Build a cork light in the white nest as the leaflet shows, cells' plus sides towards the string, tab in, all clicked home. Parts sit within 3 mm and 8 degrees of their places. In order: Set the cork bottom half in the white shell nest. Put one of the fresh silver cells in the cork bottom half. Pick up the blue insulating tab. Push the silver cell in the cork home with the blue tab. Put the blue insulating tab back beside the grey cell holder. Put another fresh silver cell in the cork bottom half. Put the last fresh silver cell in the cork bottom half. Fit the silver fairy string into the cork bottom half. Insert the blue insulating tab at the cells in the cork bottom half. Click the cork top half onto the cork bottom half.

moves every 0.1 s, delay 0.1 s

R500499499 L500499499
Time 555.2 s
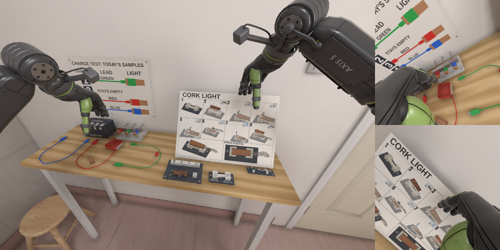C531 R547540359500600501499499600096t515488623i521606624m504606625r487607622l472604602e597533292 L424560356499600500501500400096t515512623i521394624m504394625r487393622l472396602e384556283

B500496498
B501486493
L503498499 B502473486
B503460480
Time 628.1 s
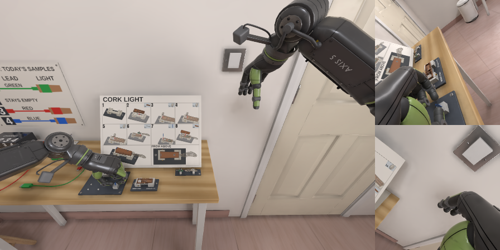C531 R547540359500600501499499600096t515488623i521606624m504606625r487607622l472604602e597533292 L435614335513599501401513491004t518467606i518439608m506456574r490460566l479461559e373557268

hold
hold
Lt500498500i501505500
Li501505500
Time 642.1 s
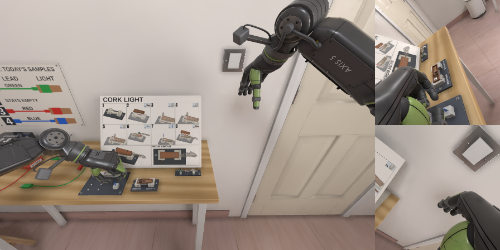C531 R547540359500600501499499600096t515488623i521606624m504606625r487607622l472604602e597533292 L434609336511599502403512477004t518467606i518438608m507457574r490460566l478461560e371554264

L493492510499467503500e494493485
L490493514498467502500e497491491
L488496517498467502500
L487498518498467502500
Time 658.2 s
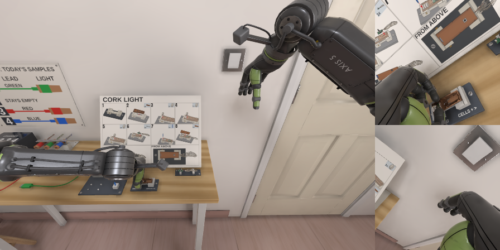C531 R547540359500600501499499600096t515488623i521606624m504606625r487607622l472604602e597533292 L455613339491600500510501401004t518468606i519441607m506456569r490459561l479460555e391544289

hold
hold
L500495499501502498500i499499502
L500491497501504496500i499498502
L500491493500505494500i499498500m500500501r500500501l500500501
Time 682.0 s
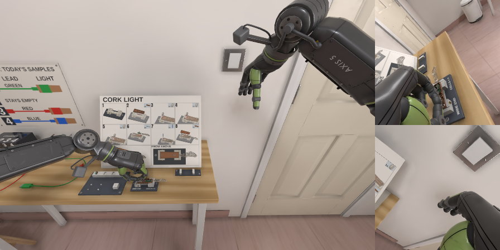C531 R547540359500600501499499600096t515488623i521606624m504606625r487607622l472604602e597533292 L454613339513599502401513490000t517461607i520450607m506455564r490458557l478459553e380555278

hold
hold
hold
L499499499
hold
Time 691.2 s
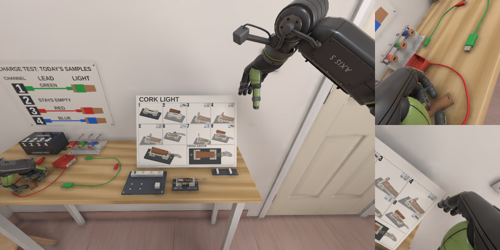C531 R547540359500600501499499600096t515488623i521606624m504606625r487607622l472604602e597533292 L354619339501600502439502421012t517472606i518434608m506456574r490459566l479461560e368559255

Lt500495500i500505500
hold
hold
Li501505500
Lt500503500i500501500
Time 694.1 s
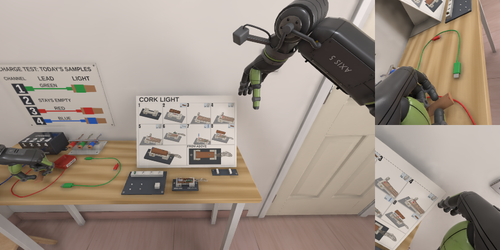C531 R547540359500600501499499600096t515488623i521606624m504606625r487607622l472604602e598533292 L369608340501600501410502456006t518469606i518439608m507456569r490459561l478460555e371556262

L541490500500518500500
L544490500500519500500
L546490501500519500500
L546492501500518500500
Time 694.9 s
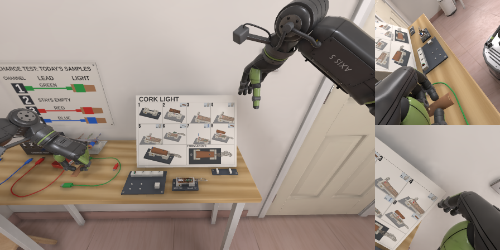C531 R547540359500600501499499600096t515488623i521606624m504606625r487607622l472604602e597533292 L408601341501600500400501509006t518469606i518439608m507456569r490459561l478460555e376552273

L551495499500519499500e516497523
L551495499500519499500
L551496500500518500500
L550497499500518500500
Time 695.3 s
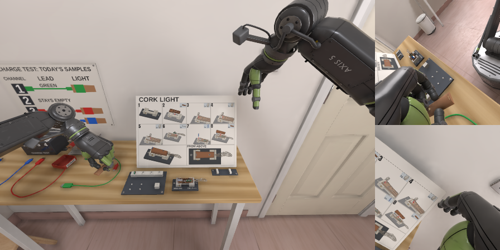C531 R547540359500600501499499600096t515488623i521606624m504606625r487607622l472604602e597533292 L432600341501600499408501539006t518469606i518439608m507456569r490459561l478460555e384551283

L550497499500518499500e526496525
L550498499501518499500
L550498499501518500500
L548499498500518500500
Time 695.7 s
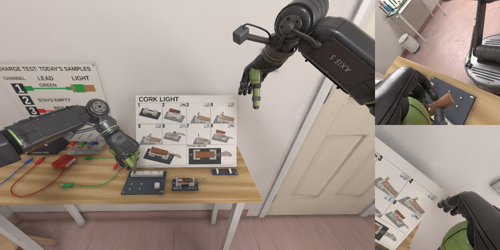C531 R547540359500600501499499600096t515488623i521606624m504606625r487607622l472604602e597533292 L451599340501600499420501560006t518469606i518439608m507456569r490459561l478460555e396550294

L547500498500518499500e538500525
L546501498500518499500e541501524
L545501498500518500500e544500521
L543503497500519500500e546503519
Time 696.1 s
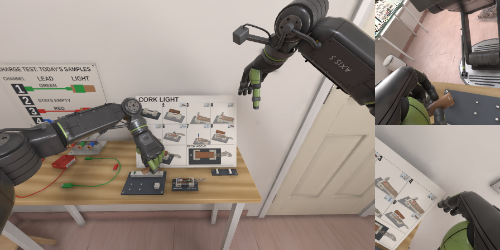C531 R547540359500600501499499600096t515488623i521606624m504606625r487607622l472604602e597533292 L473600340501600498442502581006t518469606i518439608m507456569r490459561l478460555e413550303

L542504498501519499500e547504516
L539505498501518499500e546503512
L536506497501518500500
L530506497500518500500
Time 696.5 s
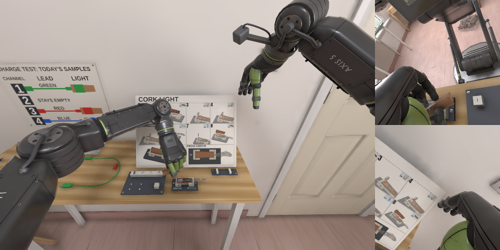C531 R547540358500600501499499600096t515488623i521606624m504606625r487607622l472604602e597533292 L489603339500600498467502594006t518469606i518439608m507456569r490459561l478460555e433552309

L524507498500518500500
L516508499500518500500
L510508498501518499500
L504506498501515499500
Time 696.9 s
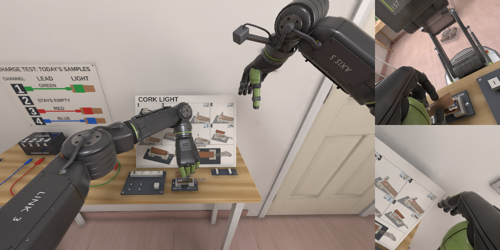C531 R547540358500600501499499600096t515488623i521606624m504606625r487607622l472604602e596533292 L496606338500600498490502599006t518469606i518439608m507456569r490459561l478460555e448555309

L501504499500510500500
L500502499500505500500
L499501499
hold
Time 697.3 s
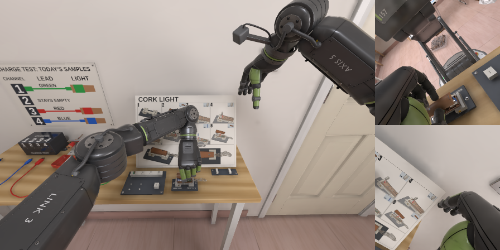C531 R547540358500600501499499600096t515488623i521606624m504606625r487607622l472604602e596533292 L496607338500600498499502600006t518469606i518439608m507456569r490459561l478460555e451556309

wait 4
L498500499
L497500499
hold
L499499498i501504498
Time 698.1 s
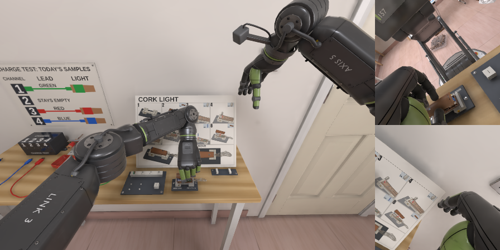C531 R547540358500600501499499600096t515488623i521606624m504606625r487607622l472604602e596533292 L496608338500600498499502600006t518469606i518439608m507456569r490459561l478460555e451556309

hold
hold
L498500499499498501500
L498501498498496501500
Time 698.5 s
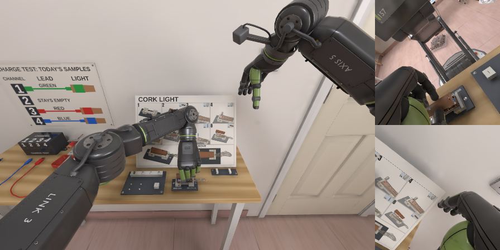C531 R547540358500600501499499600096t515488623i521606624m504606625r487607622l472604602e596533292 L496608338500600498499502600006t518469606i518439608m507456569r490459561l478460555e451556309

L499502498
L499502499
L499502499
hold
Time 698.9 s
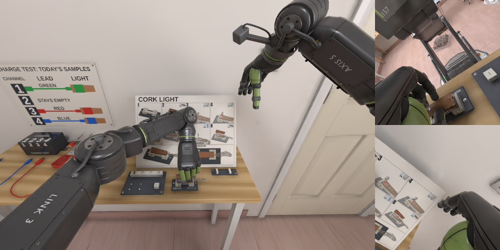C531 R547540358500600501499499600096t515488623i521606624m504606625r487607622l472604602e597533292 L496609338499600496495504600006t518469606i518439608m507456569r490459561l478460555e451557309

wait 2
L499499498
L500500498
L500501498
L500502498
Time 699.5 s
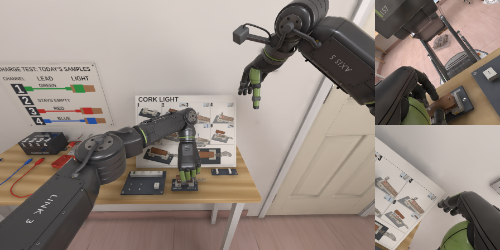C531 R547540358500600501499499600096t515488623i521606624m504606625r487607622l472604602e597533292 L496610338499600496496504600006t518469606i518439608m507456569r490459561l478460555e451557309

hold
L499501498
hold
hold
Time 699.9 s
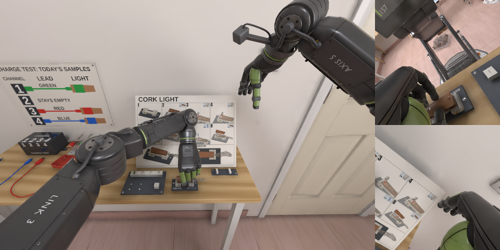C531 R547540358500600501499499600096t515488623i521606624m504606625r487607622l472604602e597533292 L496610338499600496496504600006t518469606i518439608m507456569r490459561l478460555e451558309

hold
L500499499
L500500499
L500501499
hold
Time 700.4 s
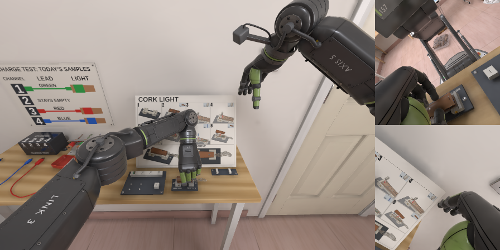C531 R547540358500600501499499600096t515488623i521606624m504606625r487607622l472604602e596533292 L496611338499600496496504600006t518469606i518439608m507456569r490459561l478460555e451558309

L500500499
L500501499
L499501499
hold
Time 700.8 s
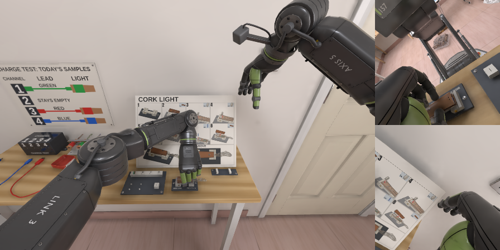C531 R547540358500600501499499600096t515488623i521606624m504606625r487607622l472604602e596533292 L497612338499600496496504600006t518469606i518439608m507456569r490459561l478460555e452559309

L499500499
hold
hold
Lt499499500
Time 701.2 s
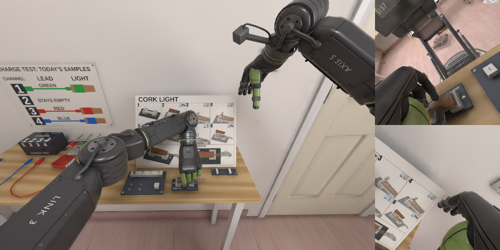C531 R547540358500600501499499600096t515488623i521606624m504606625r487607622l472604602e596533292 L497612338499600496496504600006t518469606i518440608m507456569r490459561l478460555e452559309

hold
hold
L499500499
hold
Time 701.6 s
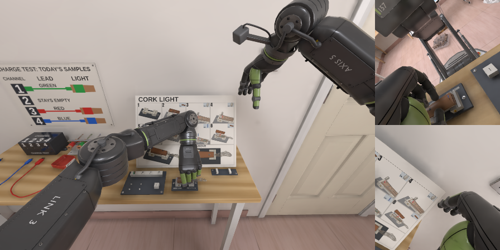C531 R547540359500600501499499600096t515488623i521606624m504606625r487607622l472604602e597533292 L497612338499600496496504600005t517468607i518440608m507456569r490459561l478460555e452559309

L499501499
hold
L499501499
Le502498500
hold
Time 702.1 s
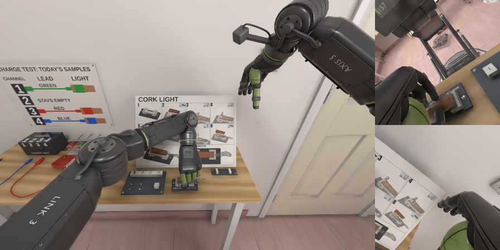C531 R547540359500600501499499600096t515488623i521606624m504606625r487607622l472604602e596533292 L496612338499600496496504600005t517468607i518440608m507456569r490459561l478460555e452558309

hold
hold
L499502498t500498499i500505498
L499503498t501494497i501508496m500500499r500500499
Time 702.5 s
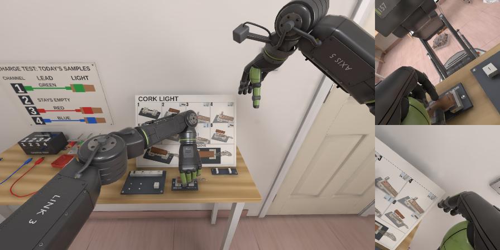C531 R547539359500600501499499600096t515488623i521606624m504606625r487607622l472604602e596533292 L496612338499600497496503600005t517468607i518440608m507456569r490459561l478460555e452558309

L499505498t501490495i502511494m500500498r500500498l501499498
L499507498i502512494m500500497r500499497
L499509498m500500497l501499498
L499511498m500500497r500499497l500499498
L499513498t501489495i502512495
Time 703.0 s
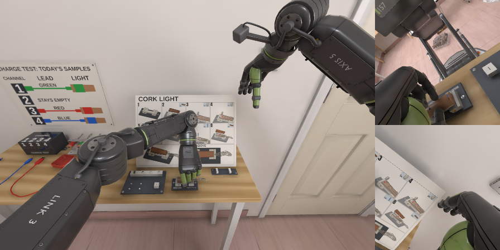C531 R547539359500600501499499600096t515488623i521606624m504606625r487607622l472604602e596533293 L496612338499600497496503600006t517468606i518439607m507456565r490458558l479459552e452558310

L499513498
L499513498i502512496m500499499r500499499l500500499
L499512498
L499509498
L499505498
L499501498
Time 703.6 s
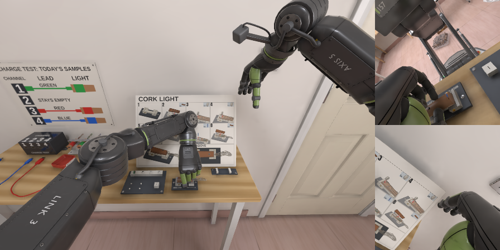C531 R547539359500600501499499600096t515488623i521606624m504606625r487607622l472604602e596533293 L496612338500600497496503600006t517468606i518439607m507455563r490457556l478458551e452558310

L499498498
L499497498
L499497498i502511494
L499497499
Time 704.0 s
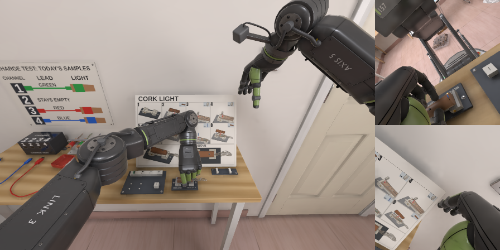C531 R547539358500600501499499600096t515488623i521606624m504606625r487607622l472604602e596533292 L496612338499600496496504600006t517468607i518440608m507455563r490457556l478458551e451558309

hold
Lt502489494
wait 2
L499497498
L499496498
hold
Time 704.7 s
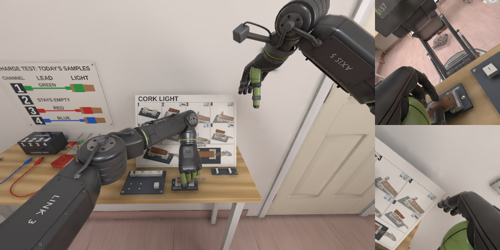C531 R547539358500600501499499600096t515488623i521606624m504606625r487607622l472604602e596533292 L496611337499600496496504600005t517468607i518440608m507455563r490457556l478458551e451558309

L499497499t501488494i502512494
Lt500495498i500503500
Lt500497500i500503501l500500501
Lt499502503i499500504m500501511r500503510l501503509
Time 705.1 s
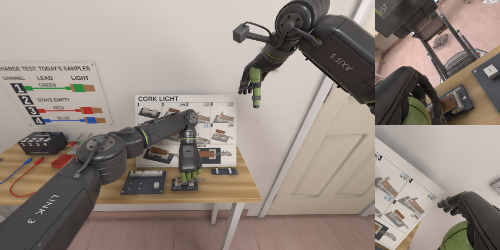C531 R547539358500600501499499600096t515488623i521606624m504606625r487607622l472604602e596533292 L496611338499600496496504600000t518460604i520449605m507455563r490457556l478458551e451557309

Lt499500503
Lt500498502
L499499499t500512502i498482501m499500502r500500502l500500502
L499496499t499513502i497479500m499500501r500500501
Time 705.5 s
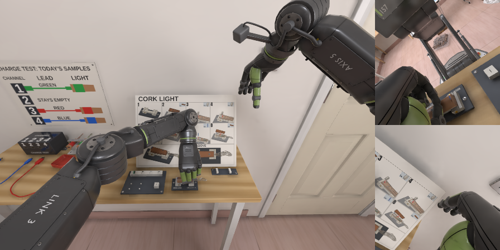C531 R547539359500600501499499600096t515488623i521606624m504606625r487607622l472604602e596533292 L496610338499600496496504600000t518461606i519449607m507456574r490460566l479461560e452557309

L500487498t500513502i498483500
L501474497t500505499i500496500m500500501
L504464494i500502501e501481499
L508459489e501476498
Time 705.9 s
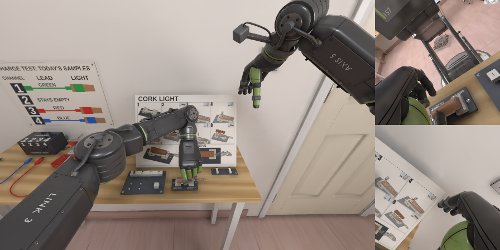C531 R547539358500600501499499600096t515488623i521606624m504606625r487607622l472604602e596533292 L497603337499600496495504600015t517474607i517430607m506456574r490460566l478461560e451552309

L511463486i500502500e502479498
L511475486e503487498
L508486490
hold
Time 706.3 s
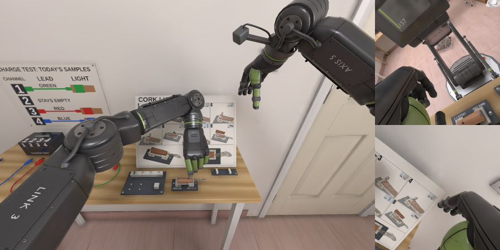C531 R547540359500600501499499600096t515488623i521606624m504606625r487607622l472604602e596533292 L502590332499600497495503600014t518474606i517433608m506456574r490460566l478461560e451546308

hold
hold
hold
hold
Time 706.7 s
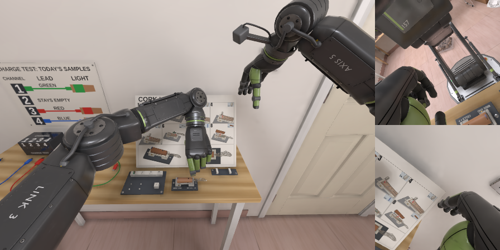C531 R547540359500600501499499600096t515488623i521606624m504606625r487607622l472604602e596533292 L502590332499600496495504600014t518474606i517433608m506456574r490460566l478461560e451546308

hold
hold
hold
hold
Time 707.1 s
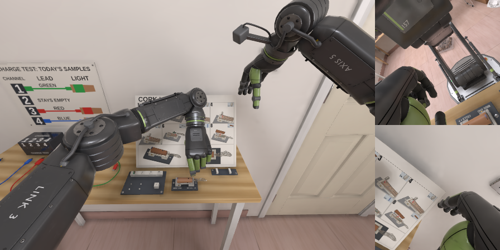C531 R547540358500600501499499600096t515488623i521606624m504606625r487607622l472604602e596533292 L502590332499600496495504600014t518474606i517433608m506456574r490460566l478461560e451546308

hold
hold
hold
hold
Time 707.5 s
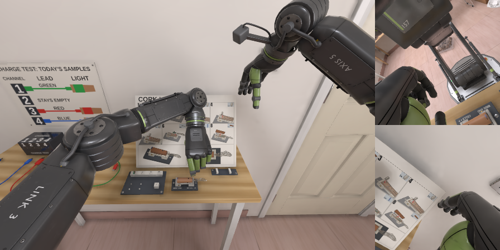C531 R547540358500600501499499600096t515488623i521606624m504606625r487607622l472604602e596533292 L502590332499600496495504600014t518474606i517433608m506456574r490460566l478461560e451546308

done
